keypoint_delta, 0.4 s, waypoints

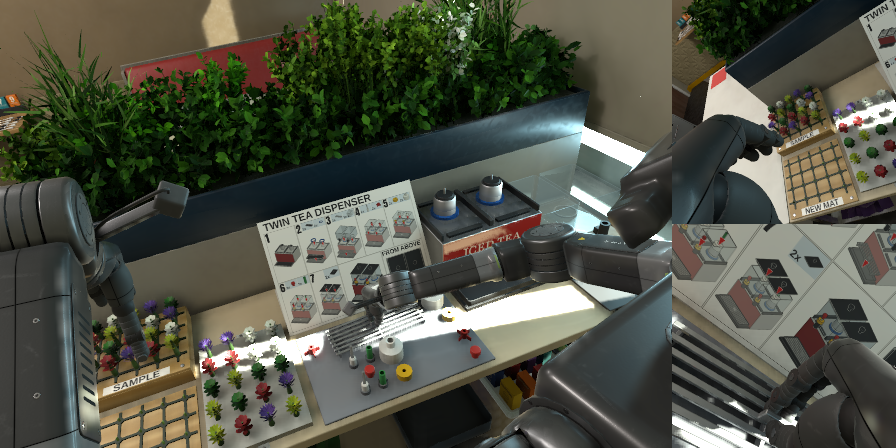R -7 831 779, -2 100 6, -33 -6 94, 1, tips 14 36 124, 23 52 126, 6 53 125, -10 43 56, -22 42 51. L -289 358 370, 0 100 0, 51 0 -86, 96, tips 15 12 123, 21 -106 124, 4 -106 125, -13 -107 122, -28 -104 102. Base. Camera 1670, -7 56 82, 99 13 0

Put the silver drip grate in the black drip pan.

R522445506498501504501501496t502514496i498492497m500495497r500500500l500500500 L500500500500500501500500501 B500500500
